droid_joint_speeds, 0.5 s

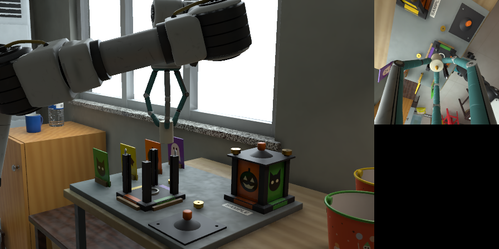R joints 117 49 -94 107 -73 98 67, 464 -160 1033, 0 0 -100, -99 15 0, 32, tips 0 -22 199, 19 11 199, -19 11 199. Torso joints 283. Base. Camera -244 -947 1224, 70 70 -18, 71 -71 1

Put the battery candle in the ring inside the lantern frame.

[-0.28, 0.02, -0.17, 0.23, -0.32, -0.34, 0.08, 0.90, 0.000, 0.000, 0.000, 0.000, 0.000, 0.000, 0.000, 0.000, 0.000, -0.003, 0.000, 0.000, 0.000]
